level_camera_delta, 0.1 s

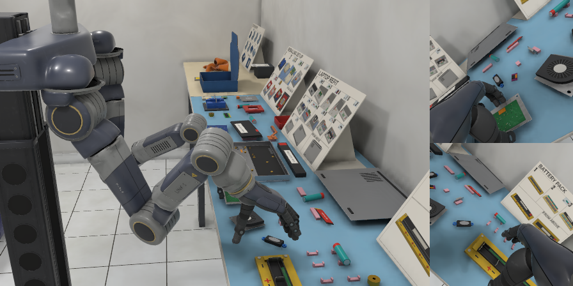R 100 508 789, 0 100 0, 96 0 28, 96, tips 15 -12 123, 21 106 124, 4 106 125, -13 107 122, -28 104 102. L 58 604 1151, 2 100 0, -99 2 -10, 55, tips 15 -7 124, 24 -77 126, 6 -77 126, -10 -40 62, -21 -40 56. Base. Camera 620, 0 36 93, 100 0 0

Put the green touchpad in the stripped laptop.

R500500500500500500500 L500482500500500500485t500493500i499503500m500503500r500499498l500500499 B500500500
